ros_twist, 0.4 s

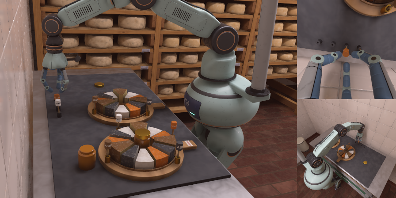R 640 -95 913, -1 0 -100, 35 94 0, 29, tips 0 -22 146, 19 11 146, -20 12 146. Base. Camera 699 1046 1359, -34 -85 -39, -94 34 8

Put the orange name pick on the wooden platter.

twist: {linear: {x: 0.003, y: -0.002, z: -0.025}, angular: {x: 0.00, y: -0.01, z: -0.01}}
gripper: {position: 0.029}
thumb: {thumb_x: 0.000, thumb_y: 0.000, thumb_z: 0.000}
index: {index_x: 0.000, index_y: 0.000, index_z: 0.000}
middle: {middle_x: 0.000, middle_y: 0.000, middle_z: 0.000}
cmd_vel: {linear: {x: 0.000, y: 0.000}, angular: {z: 0.000}}
